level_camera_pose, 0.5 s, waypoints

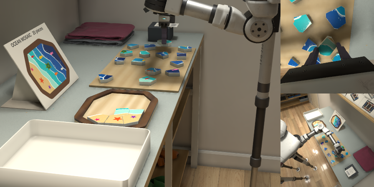R 101 556 2051, -1 100 1, 12 -1 99, 59. Base. Camera 626, -1 37 93, 100 2 0
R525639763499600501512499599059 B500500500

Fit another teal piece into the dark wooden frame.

R512639721500600500453500588054
